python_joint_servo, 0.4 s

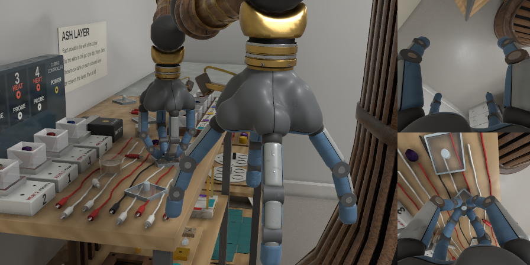R joints 11 67 -113 95 63 -71 -16, 501 104 29, 0 0 -100, -34 94 0, 22, tips 0 -20 179, 21 0 179, 0 21 179, -21 0 179. L joints -5 51 96 114 -51 -100 -18, 335 654 139, 0 0 -100, 0 -100 0, 195, tips 0 110 179, 110 0 179, 0 -110 179, -110 0 179. Torso joints 481. Camera 407 1224 399, 2 -96 -27, -100 -2 3
right.servo_j([0.196, 1.162, -1.979, 1.662, 1.096, -1.240, -0.283])
right.gripper.move(0.022)
right.move_thumb(0.000, -0.020, 0.179)
right.move_index(0.021, 0.000, 0.179)
right.move_middle(0.000, 0.021, 0.179)
right.move_ring(-0.021, 0.000, 0.179)
left.servo_j([-0.087, 0.887, 1.681, 1.996, -0.898, -1.754, -0.313])
left.gripper.move(0.195)
left.move_thumb(0.000, 0.110, 0.179)
left.move_index(0.110, 0.000, 0.179)
left.move_middle(0.000, -0.110, 0.179)
left.move_ring(-0.110, 0.000, 0.179)
torso.move(0.481)

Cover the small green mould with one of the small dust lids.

right.servo_j([0.196, 1.161, -1.982, 1.665, 1.090, -1.240, -0.277])
right.gripper.move(0.000)
right.move_thumb(0.000, -0.012, 0.179)
right.move_index(0.013, 0.000, 0.179)
right.move_middle(0.000, 0.013, 0.179)
right.move_ring(-0.013, 0.000, 0.179)
